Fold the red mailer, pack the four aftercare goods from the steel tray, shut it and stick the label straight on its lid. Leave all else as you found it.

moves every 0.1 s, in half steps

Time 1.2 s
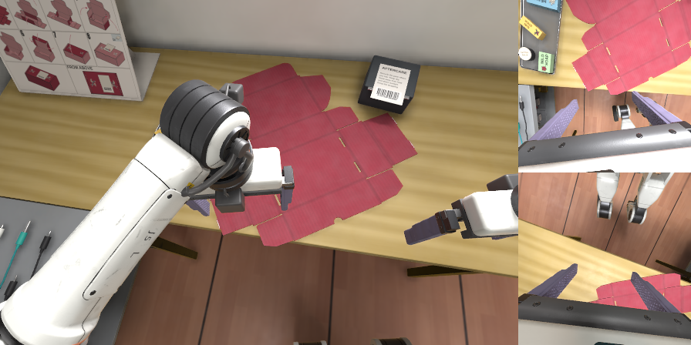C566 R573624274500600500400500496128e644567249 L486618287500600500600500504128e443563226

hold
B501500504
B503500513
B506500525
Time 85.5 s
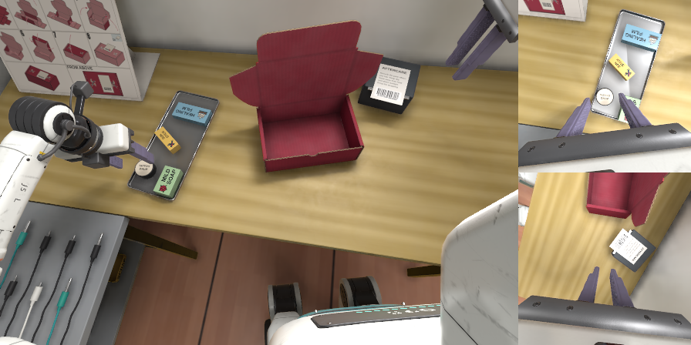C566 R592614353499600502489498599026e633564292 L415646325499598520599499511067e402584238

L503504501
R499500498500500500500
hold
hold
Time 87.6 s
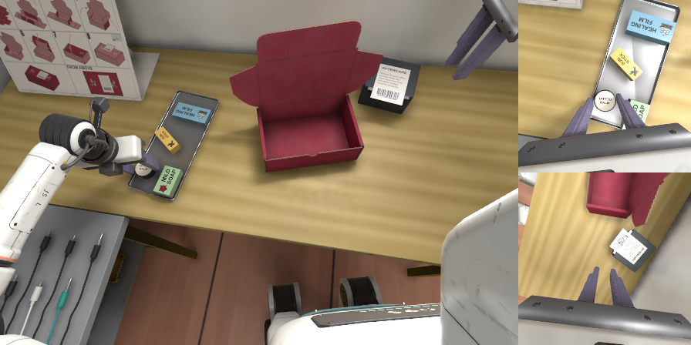C566 R591614353500600502489498599026e633564292 L414658326498598520599500511052e402586239

hold
L500500500500500500497
hold
L500500500500500500497
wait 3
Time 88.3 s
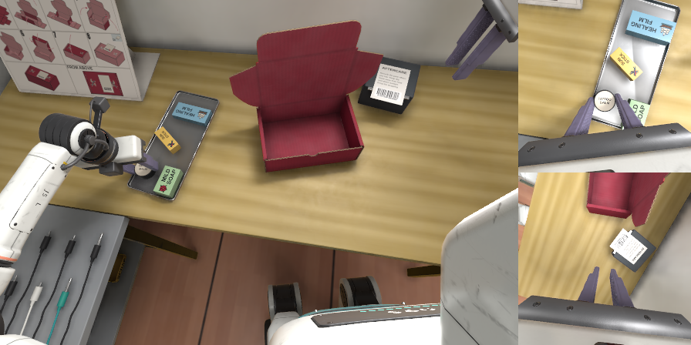C566 R592614353500600502489498599026e633564292 L414658326497598520599500511050e402586239

L500474500
L507450502
L546448509
L586458515
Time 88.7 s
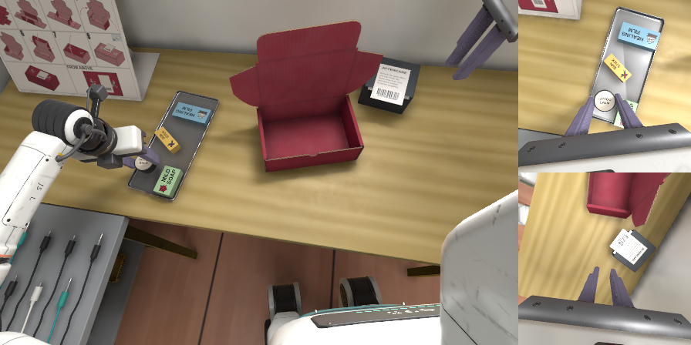C566 R591614353500600502489498599026e633564292 L421649327498598521599500511050e402584240

R501502502 L605462519
L609462518
L609462518e524476555
L607464519e529472557
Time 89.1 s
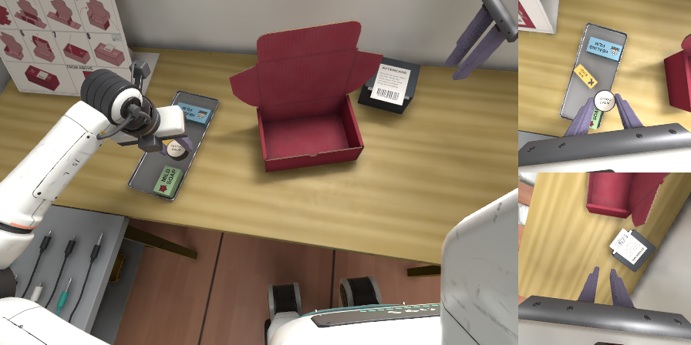C566 R591614354500600502489498599026e633564292 L445640331497598521599501511050e407580251

L608464520e538468563
L608468522
L610474526
L609482530
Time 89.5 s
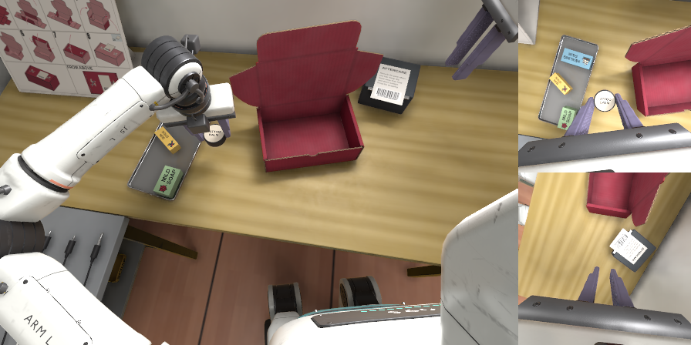C566 R592614353500600502489498599026e633564292 L468634336497598520599501511050e417574266

L609492535
L607498537
L607500537
L608500539e584488555
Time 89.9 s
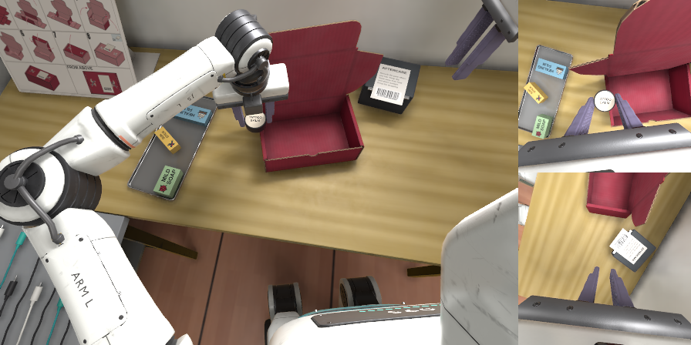C566 R592614354500600502489498599026e633564292 L492633344497598520599501511050e434572281

L608498539
L607500537502502499500
L605516536
L594526536
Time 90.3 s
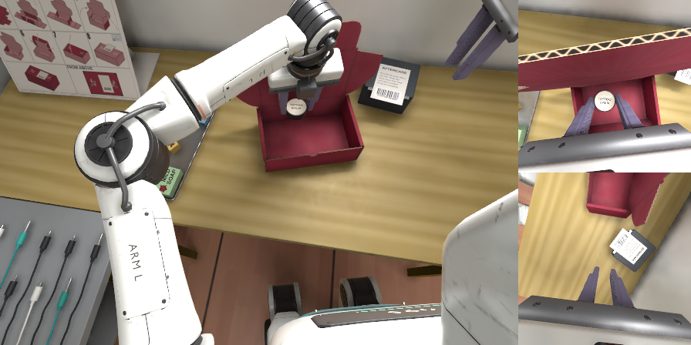C566 R592614353500600502489498599026e633564292 L513635351497598520599500511050e456571291

L557524522
L518518508
hold
hold
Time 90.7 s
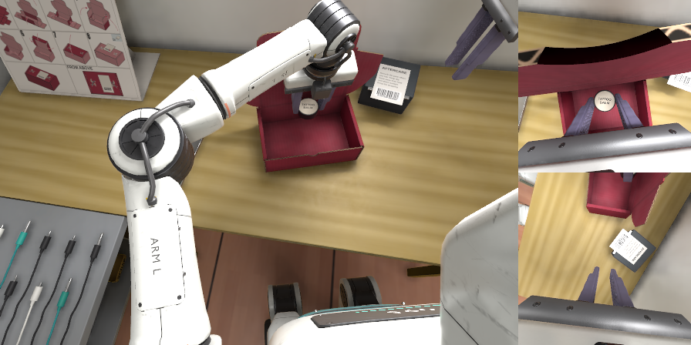C566 R591614353500600502489498599026e633564292 L521639354498598520599500511050e463573294

hold
hold
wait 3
L498500501
hold
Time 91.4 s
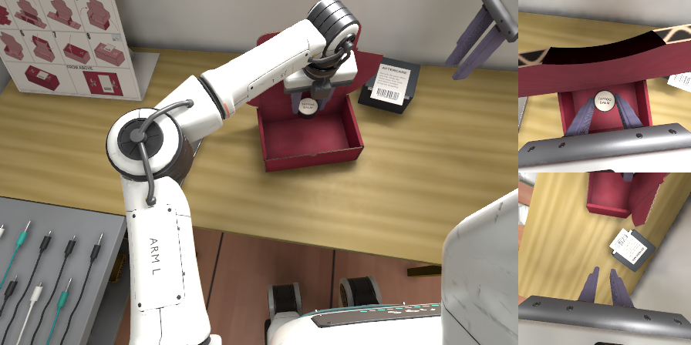C566 R592614354500600502489498599026e633564292 L520639354498598521599500510050e463573294

hold
hold
L500530500
L499562503
L499574504
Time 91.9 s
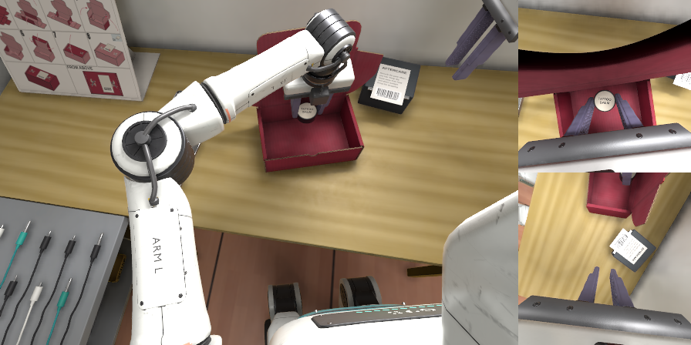C566 R592614353500600502489498599026e633564292 L520645354498598520599500510050e462577294

L501568504
L503550501
L500530500500502500507
L500514500
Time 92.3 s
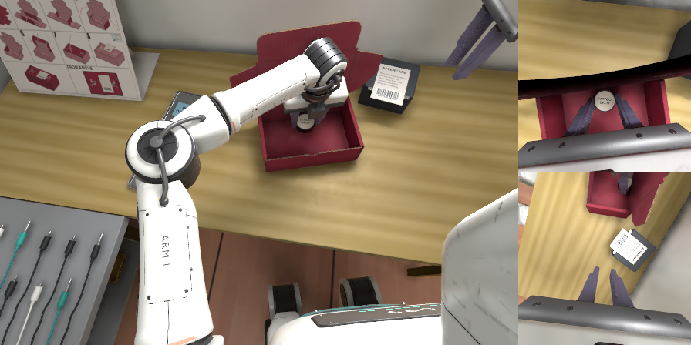C566 R592614354500600502489498599026e633564292 L520657354498598520599500510050e463582295

hold
hold
hold
hold
L500446500
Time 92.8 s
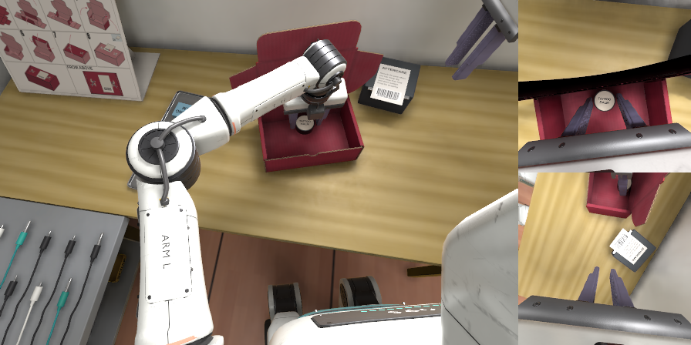C566 R592614353500600502489498599026e633564292 L520657354498598520600500510057e463583295

L496396499500498500500
L475386494500492500500
L447410488500484500500
L414450480500470500500
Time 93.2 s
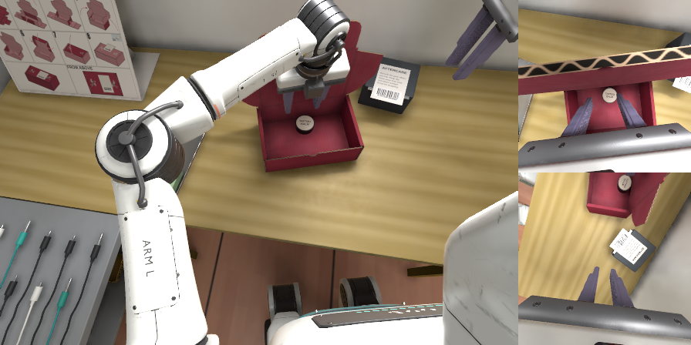C566 R592614353500600502489498599026e633564292 L515635353497598521599500516057e458572292

L390488472500458500500
L378506470498454501500e413494461
L377508472498454501500e421494459
L379506472498454501500
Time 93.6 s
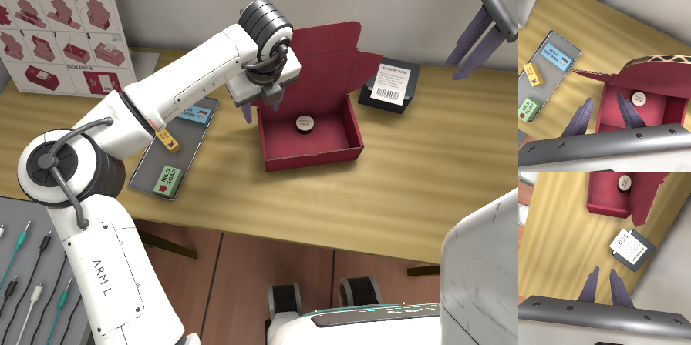C566 R591614353500600502489498599026e633564292 L489634348490598519588500547057e440570285

L380508476498454501505
L384516502500454500500
L388524532500454500500
L400530560498452501500
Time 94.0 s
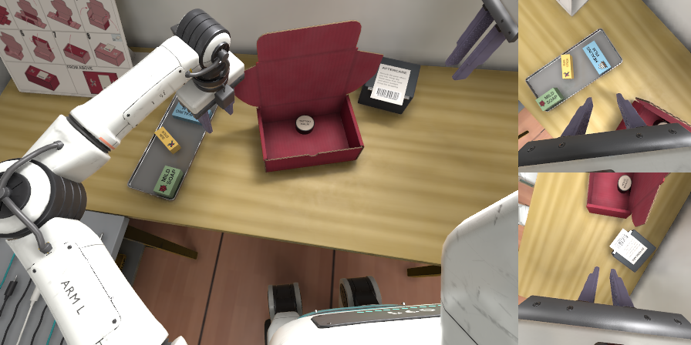C566 R591614353500600502489498599026e633564292 L464638348485598514566499575057e429573278

L410534573498454501500
L422532573501460502500
L430528566503464501500
L447522553503472501500
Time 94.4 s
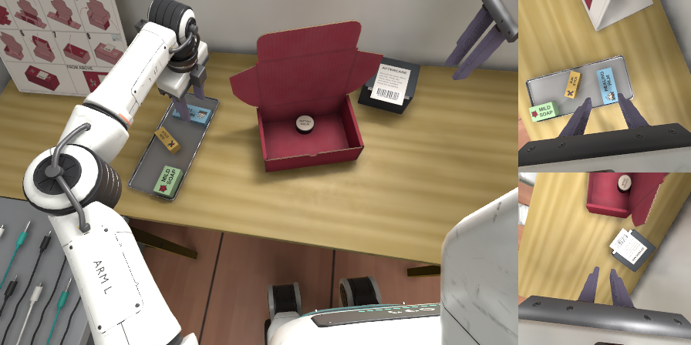C566 R592614354500600502489498599026e633564292 L446645363482598507539500592062e439578286

L472518529501486502500
L495512510
hold
L503502501
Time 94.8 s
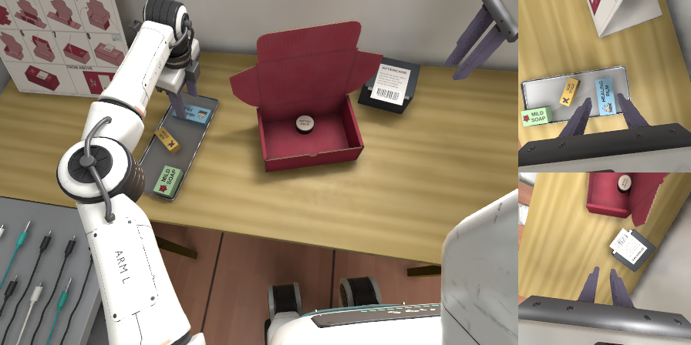C566 R592614354500600502489498599026e633564292 L442647367481598506533501594062e444580288

L501500502503500501500
hold
hold
L499532503
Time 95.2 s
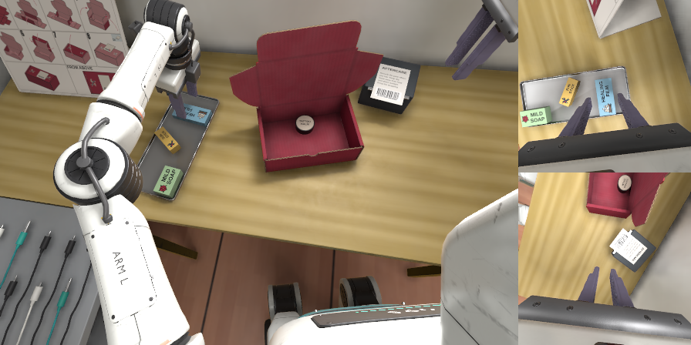C566 R592614353500600502489498599026e633564292 L442647367481598507533500594062e443580288

L495560504500502500497
L494558502
L498534501
L502516499500500500497
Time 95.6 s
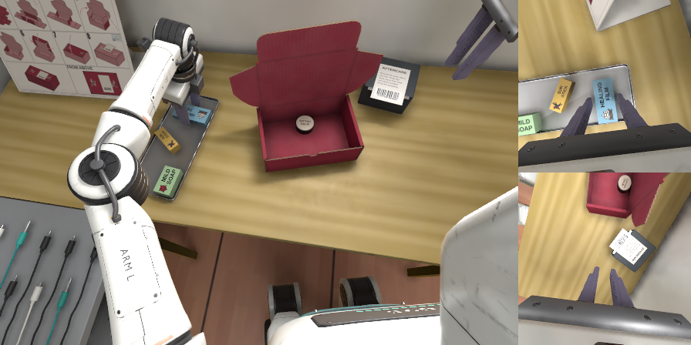C566 R591614354500600502489498599026e633564292 L441658367481598507534500594059e443586289

hold
L500500500500500500497
hold
L498500501500500500497
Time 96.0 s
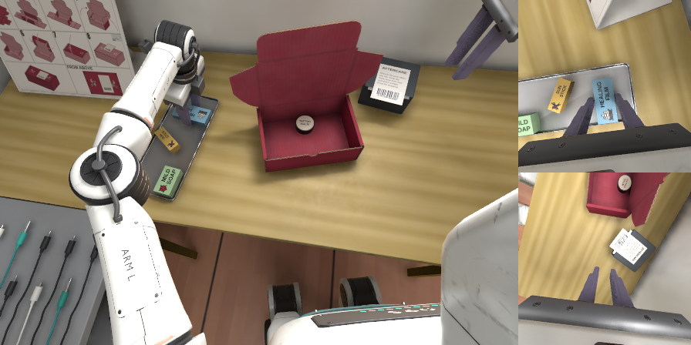C566 R592614353500600502489498599026e633564292 L442659367481598507534500594053e443586289

hold
L500500500500500500497
L502500499
L500500500500500500497
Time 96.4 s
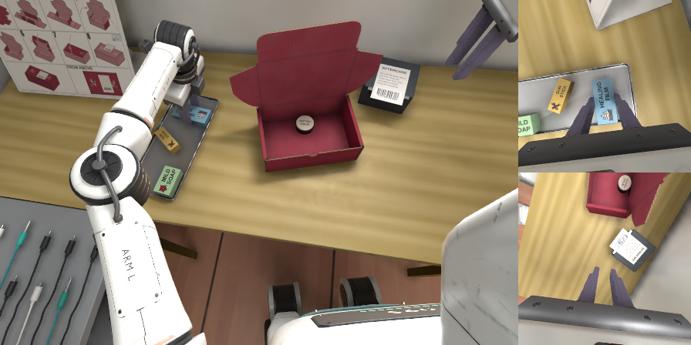C566 R592614353500600502489498599026e633564292 L441659367481598507534500594047e443586289

hold
hold
hold
hold
L500474500
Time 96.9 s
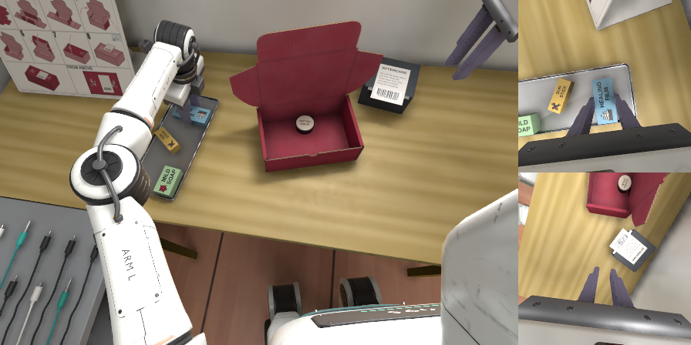C566 R592614354500600502489498599026e633564292 L441658367480598507534500594045e443586289

L505450496500502500500
L523446475500512500500
L540456451500522500500
L549456437500528500500
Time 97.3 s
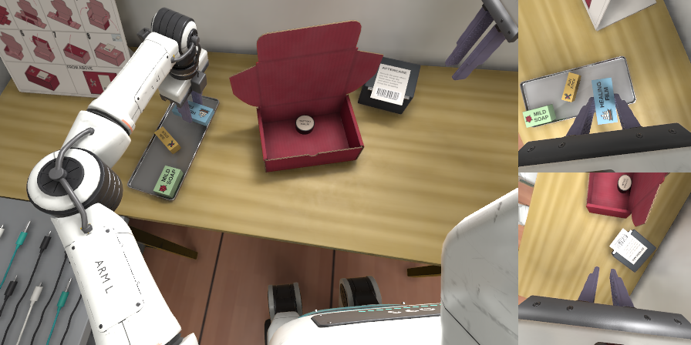C566 R591614354500600502489498599026e633564292 L447647360481598510544500590045e436580284

L559450427499534498500e449462459
L567448427499536498500
L571452427497536499500
L581460441497536499500
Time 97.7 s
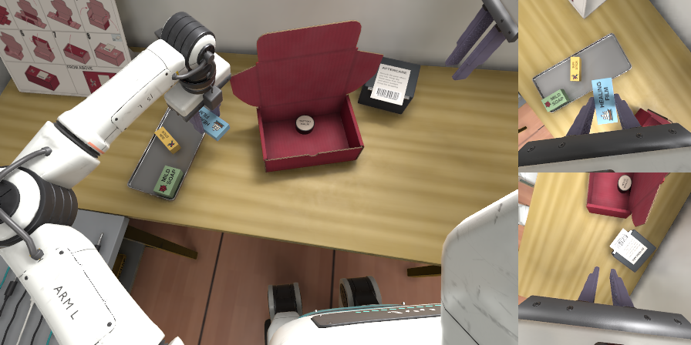C566 R592614353500600501489498599026e633564292 L462637345485598515567499575045e427572276

L595472463498536501500
L609486484498536501500
L613496499497536499500
L611502506497536499500
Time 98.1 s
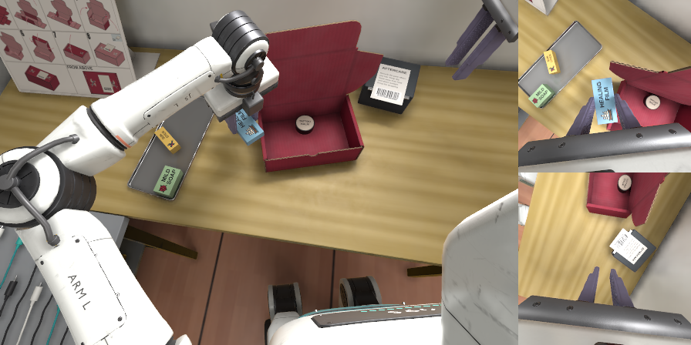C566 R592614353500600502489498599026e633564292 L485634342489598517584500554045e433570280

L612502508499536498500e562490537
L613500508500536500500e565492534
L612500508500534500500e569498532
L612502508500534500500
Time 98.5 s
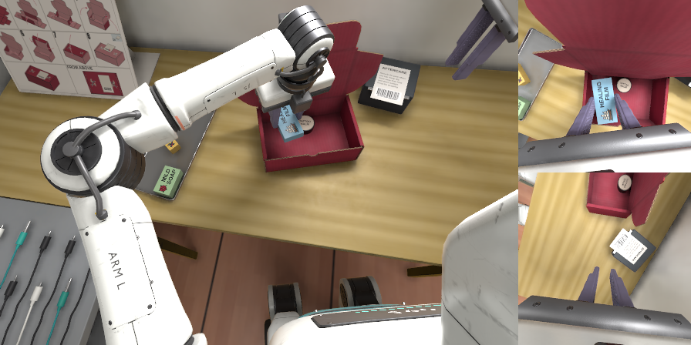C566 R592614354500600502489498599026e633564292 L510634343493598519596501530045e449569288

L612502508501536497500
L609510511501530497500
L602524518502518499500
L578528516502510499500
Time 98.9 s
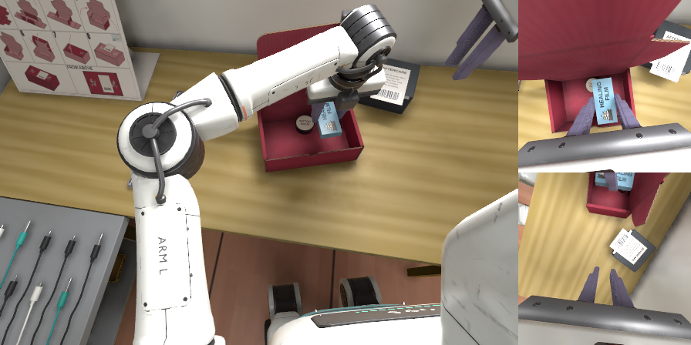C566 R591614353500600502489498599026e633564292 L530637345497598520599500512045e467571294

L537522508
L506512504
hold
hold
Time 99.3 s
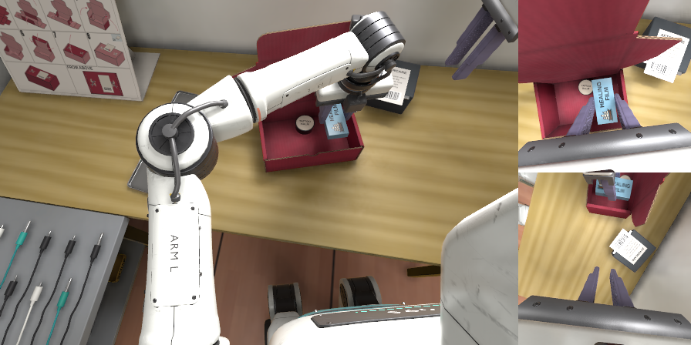C566 R591614354500600502489498599026e633564292 L535640346498598521599500510045e471573295

hold
hold
L500530500
L502562499
L501574497
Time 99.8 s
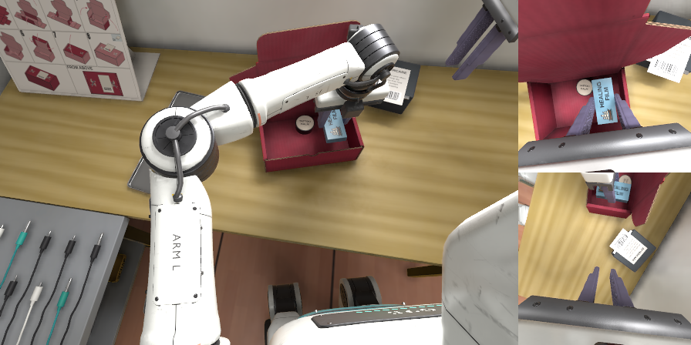C566 R592614353500600502489498599026e633564292 L535646346498598521599500510045e471576295

L499568498
L500550500
L500530500500500500507
L500514500
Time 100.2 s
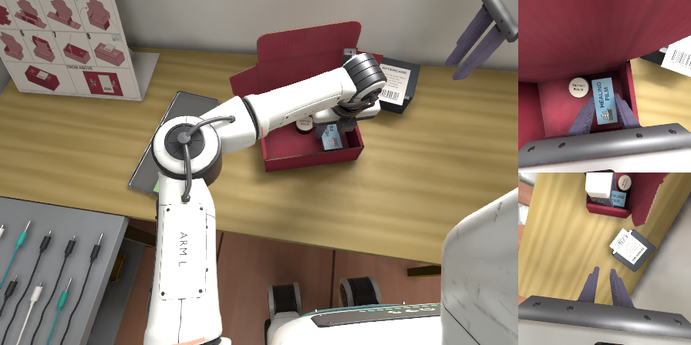C566 R592614354500600502489498599026e633564292 L535658346498598521599500510045e471582296

hold
hold
hold
hold
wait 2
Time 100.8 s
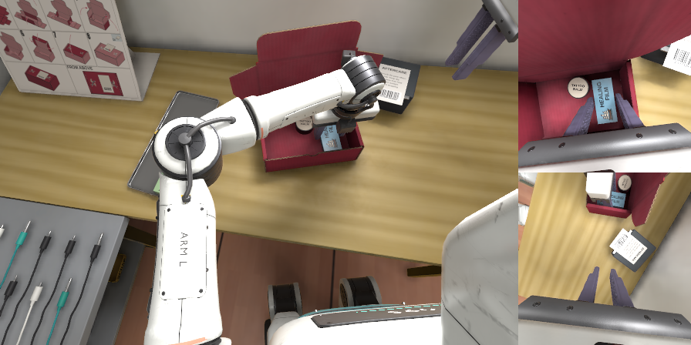C566 R592614353500600502489498599026e633564292 L535658346498598521599500510052e471582296

L498448501
L496398499500498500500
L483386494499492498500
L464404490499484496500
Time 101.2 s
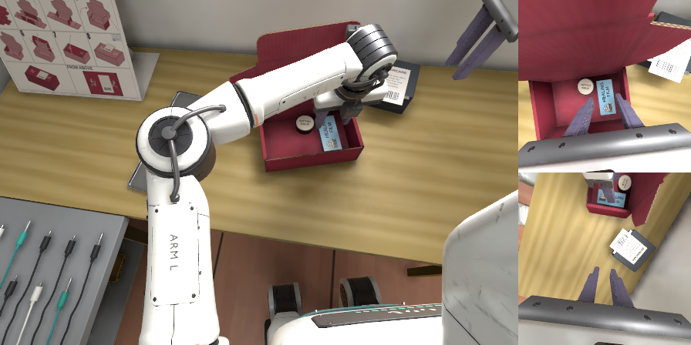C566 R592614353500600502489498599026e633564292 L534641346498598521599499513052e469574295

L434442484498462488500
L410480475497438480500
L399500473496428478500e390502466
L399504473496428478500e392502456
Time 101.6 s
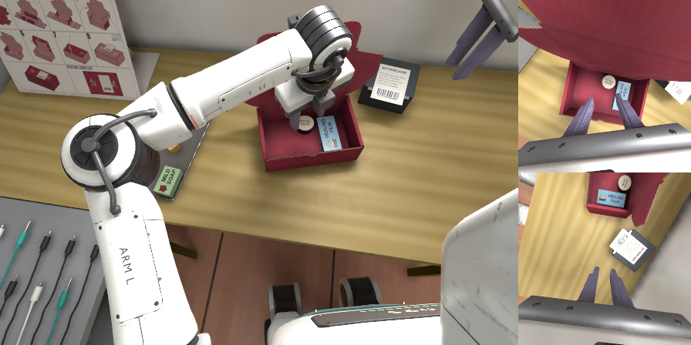C566 R591614354500600502489498599026e633564292 L516634341503598520585487550052e450571289

L401506472496428476500e396508449
L399504473496428476500e402512442
L398504471494428479500
L399504473494426479500
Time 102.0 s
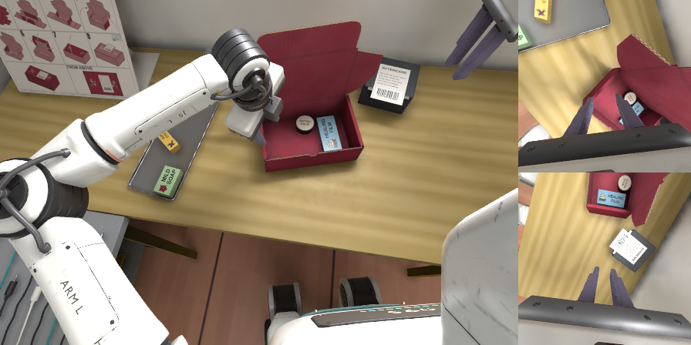C566 R591614354500600502489498599026e633564292 L496634336509598520550478584052e427573276

L399506473496426478500
L399506473496428478508
L400508471496428478500
L401514468496428478500
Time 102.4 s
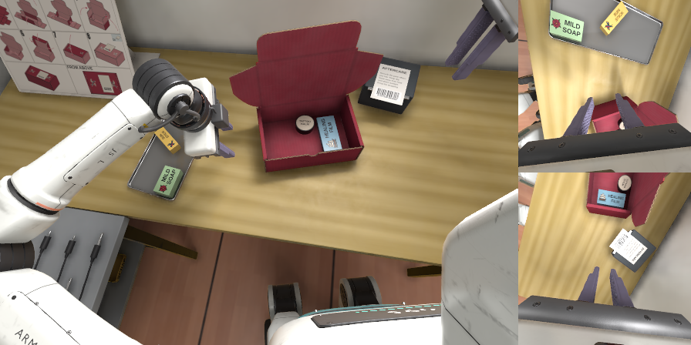C566 R592614353500600502489498599026e633564292 L471636330514596524486477596052e411578258

L402520465496428478500
L404522465496428478500
L404522465496428478500
L404522465496428478500
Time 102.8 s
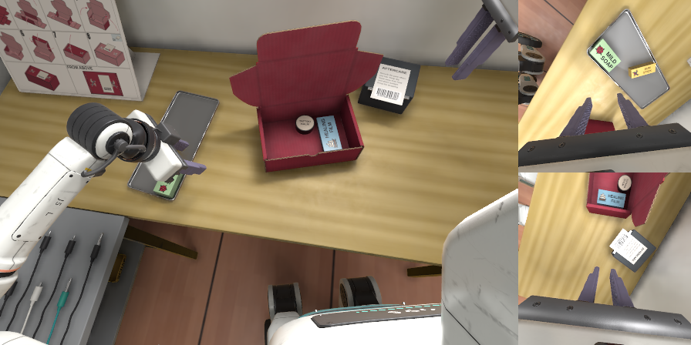C566 R592614353500600502489498599026e633564292 L450640322516594530434487574060e401584237

L403522463496428478500
L413522466497432480500
L446518479498458488500
L483514494
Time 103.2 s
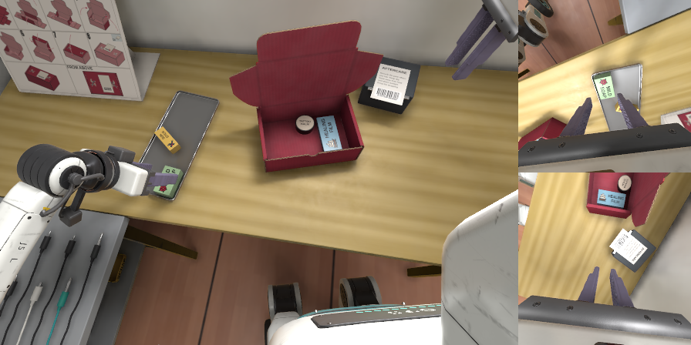C566 R591614353500600502489498599026e633564292 L432645316514592535407500537060e399587221

L498508501
hold
L500500500500500500500
hold
L500506500
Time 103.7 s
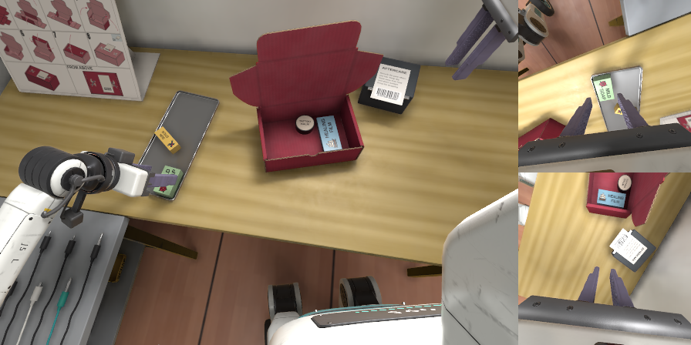C566 R592614353500600502489498599026e633564292 L432646316514593535407500537060e399587221

L497532499500496500500
L495558498500492500497
L496554499500494500500
L498534501
